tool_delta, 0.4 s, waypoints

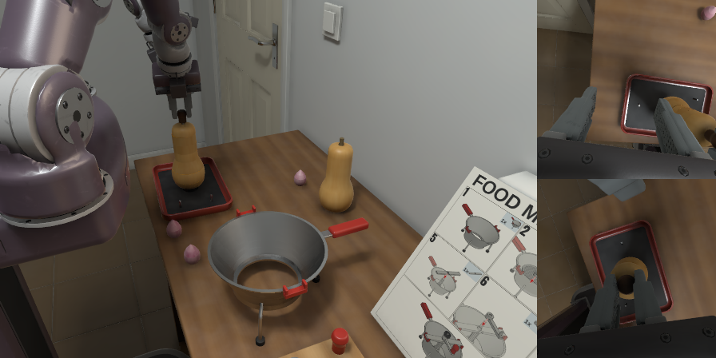R -201 355 877, -8 92 37, 98 -1 22, 21. L -216 343 1016, 32 94 11, 31 0 -95, 70. Base. Camera 574, 0 52 85, 100 0 0

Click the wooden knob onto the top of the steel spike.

R508500482500500500479 L500500500500500500500 B500500500
